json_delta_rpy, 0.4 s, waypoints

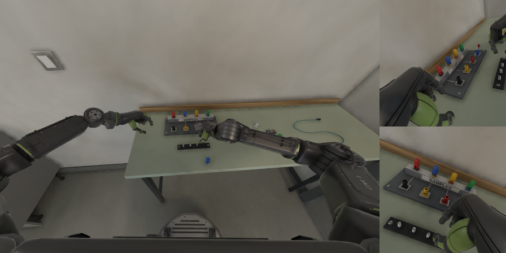R 475 -51 69, 0 32 -95, 100 1 1, 9, tips 15 29 124, 15 64 126, 6 43 74, -10 40 66, -21 39 59. L 520 220 93, 0 -45 -89, -77 57 -29, 22, tips 15 -21 124, 15 -73 125, 6 -44 74, -10 -40 66, -21 -39 60. Base. Camera 102 2 579, 66 0 -75, 1 -100 0

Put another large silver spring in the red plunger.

{"right": {"position": {"x": -4.3, "y": 13.4, "z": -42.0}, "rotation": {"roll": 0.1, "pitch": 0.2, "yaw": 0.0}, "thumb": {"thumb_x": 0.0, "thumb_y": -0.2, "thumb_z": 0.1}, "index": {"index_x": -0.2, "index_y": 0.2, "index_z": 0.0}, "middle": {"middle_x": 0.0, "middle_y": 0.1, "middle_z": 0.2}, "ring": {"ring_x": -0.1, "ring_y": 0.3, "ring_z": -0.5}, "little": {"little_x": 0.2, "little_y": -0.5, "little_z": 0.5}}, "left": {"position": {"x": 0.0, "y": 0.0, "z": 0.2}, "thumb": {"thumb_x": -0.1, "thumb_y": -0.1, "thumb_z": 0.0}, "index": {"index_x": -0.1, "index_y": 0.2, "index_z": 0.0}, "middle": {"middle_x": 0.0, "middle_y": -0.1, "middle_z": 0.2}, "ring": {"ring_x": -0.1, "ring_y": -0.3, "ring_z": -0.8}, "little": {"little_x": 0.3, "little_y": 0.1, "little_z": 0.0}}}
